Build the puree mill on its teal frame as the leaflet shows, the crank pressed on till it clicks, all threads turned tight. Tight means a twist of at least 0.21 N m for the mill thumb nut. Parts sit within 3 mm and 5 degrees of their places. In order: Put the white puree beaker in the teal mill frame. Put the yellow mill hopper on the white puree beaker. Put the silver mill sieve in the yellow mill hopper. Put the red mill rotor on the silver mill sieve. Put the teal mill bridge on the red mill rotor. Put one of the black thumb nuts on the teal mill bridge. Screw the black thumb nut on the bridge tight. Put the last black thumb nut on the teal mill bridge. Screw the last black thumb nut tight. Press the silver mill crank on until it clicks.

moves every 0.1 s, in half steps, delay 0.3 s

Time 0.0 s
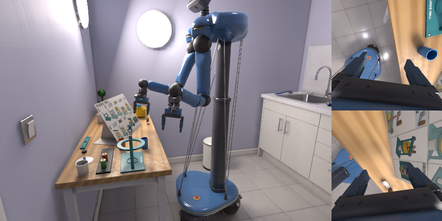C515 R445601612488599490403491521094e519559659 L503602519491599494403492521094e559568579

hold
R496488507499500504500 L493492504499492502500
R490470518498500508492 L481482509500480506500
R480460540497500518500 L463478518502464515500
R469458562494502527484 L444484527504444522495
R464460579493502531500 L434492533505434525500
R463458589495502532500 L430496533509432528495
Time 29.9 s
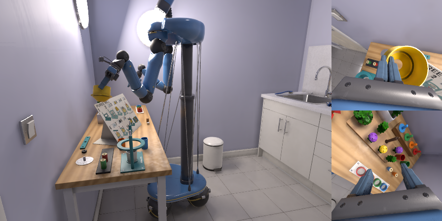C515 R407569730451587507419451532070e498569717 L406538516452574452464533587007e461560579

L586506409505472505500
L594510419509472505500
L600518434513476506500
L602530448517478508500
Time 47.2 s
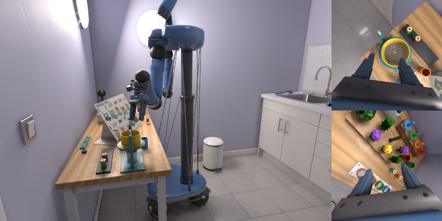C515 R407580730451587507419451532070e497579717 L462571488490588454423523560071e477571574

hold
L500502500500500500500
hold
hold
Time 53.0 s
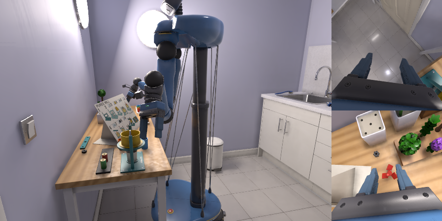C515 R404595667450586499500500600046e503579647 L482570417494587451424527559071e493573504

hold
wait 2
R502520498502500500497
R502540498502500500490
R502552500
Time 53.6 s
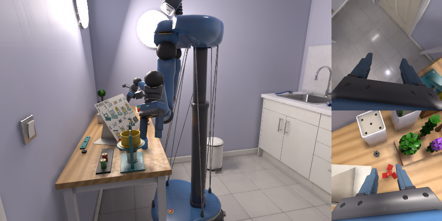C515 R404595667450586499499500600046e503579647 L482570417494587451424527559071e493573504

R500556500500500500484
R500558500
R500556500
R500544500
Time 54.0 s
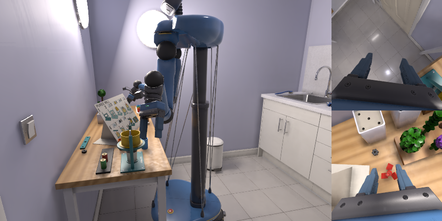C515 R404606666450587500499500600032e507579646 L482570417494587451424527559071e493573504

R502530500
R502514500
hold
hold
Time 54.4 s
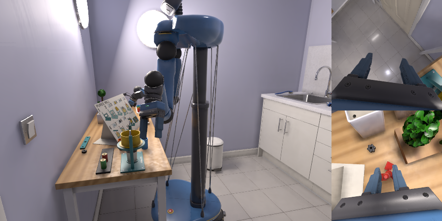C515 R404616666450587500499500600030e509579645 L482570417494587451424527559071e493573504

R500500500500500500478
hold
hold
hold
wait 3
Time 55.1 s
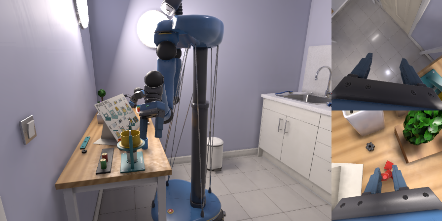C515 R404617666450587500499500600019e509579645 L482570417494587451424527559071e493573504

hold
R500476500
R504454499
R523444497500498498500
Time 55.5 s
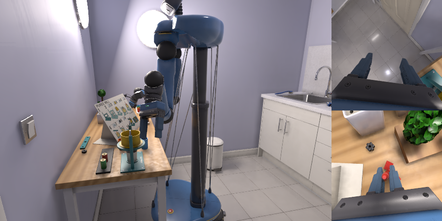C515 R404616666450587500499500600017e509579645 L482570417494587451424527559071e493573504

R545442495
R572454493498496498500
R591470489
R599484485500496498500
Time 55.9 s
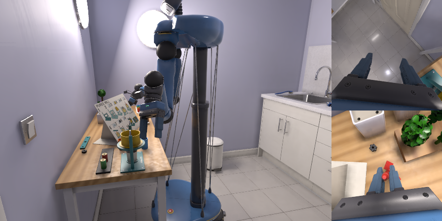C515 R409605666450587500499499600017e511579644 L481570417494587451424527559071e493573504

R602494481500492498500
R594496464500488498500
R583496444503482496500
R566496425505474497500
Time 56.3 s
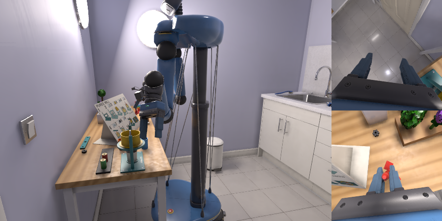C515 R430601663452587497494500600017e529578638 L482570417494587451424527559071e493573504

R546494410504468499500
R527492401504466501500
R513492399506466501500
R501492397506466503500
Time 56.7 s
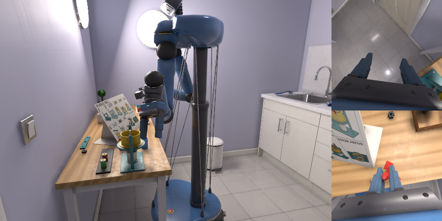C515 R445599647454588492476497597017e547572637 L482571417494587451424527559071e493573504

R495490396504464503500
R491486396504464503500
R489482397505464505500
R487474399505464505500
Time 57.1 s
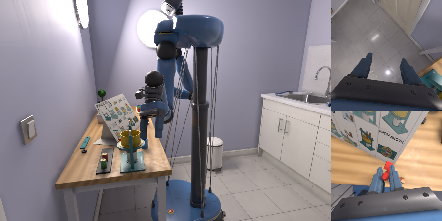C515 R447597624456588484452491587017e546573653 L482570417494587451424527559071e493573504

R486466403503466505500
R482452416503468505500
R480440430503472505500
R479440448501478504500
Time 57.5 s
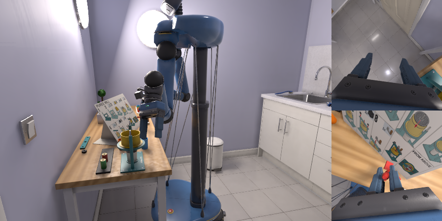C515 R444591600458587475429485569017e529577655 L482570417494587451424527559071e493573504

R481450465502482502500
R487474480502488502500
R494498489502494502500
R497506495
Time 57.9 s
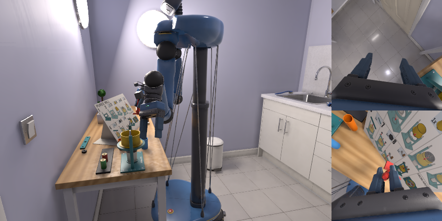C515 R441580590460587471420482557017e514579645 L482571417494587451424527559071e493573504

R498502500500498500500
hold
hold
B499501501
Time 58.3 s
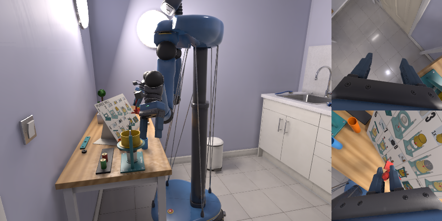C515 R440580589460587470418481554017e512579644 L482570417494587451424527559071e493573504

B494503509
B485505525
B475508542
B468511554
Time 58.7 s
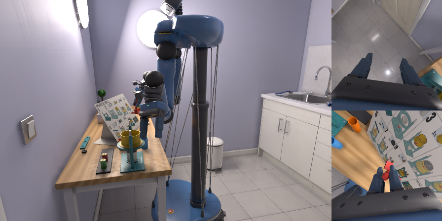C515 R440580587461587469417482552017e512579643 L486570416495587451423528557071e495573503

B463512562
B461512564
B464511560
R498500506 B470510551
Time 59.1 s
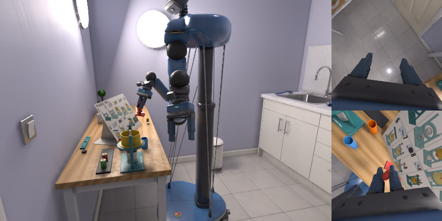C515 R457580565467587463409481537017e516579635 L531571405503587451414527543071e521573494

B478507538
B488503521
hold
hold
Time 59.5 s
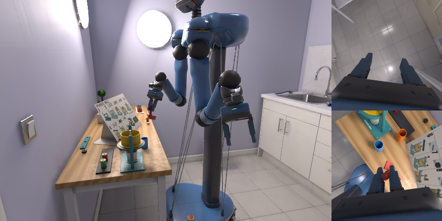C515 R473580551472587459405481525017e523579627 L568571402509587452409527531071e550573489

hold
hold
hold
hold
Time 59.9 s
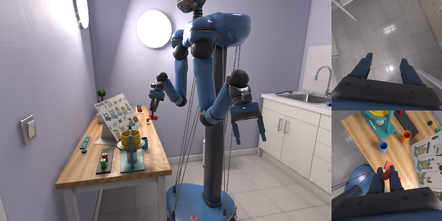C515 R472580551473587459405481524017e523579627 L568570403510587452409528530071e551573489

hold
hold
hold
hold
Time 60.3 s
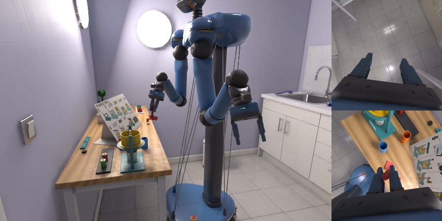C515 R473580551472587459405481524017e523579627 L570571403510587452409527530071e551573489

R488492505502496501500
R471486512503492504500
R445496523504484505500
R420512532505478507500
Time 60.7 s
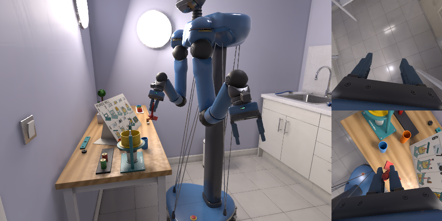C515 R471579551473587459404481522017e522579626 L569570403510587452409527530071e551573489

R401524538505474507500
R392528538505472507500
R390522528505474507500
R397512511503480504500
